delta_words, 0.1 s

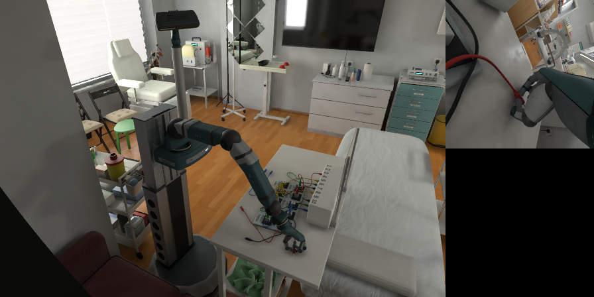R 298 1067 903, -8 95 -30, 96 -1 -28, 2, tips 18 34 106, 19 58 107, 7 45 62. Base. Camera 1915, -1 49 87, 100 3 0

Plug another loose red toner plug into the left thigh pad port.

R down 2 near 1 tipnear 9 ccw 9 tipleft 2 open 1t500500500i500501501m500500500 B500500500
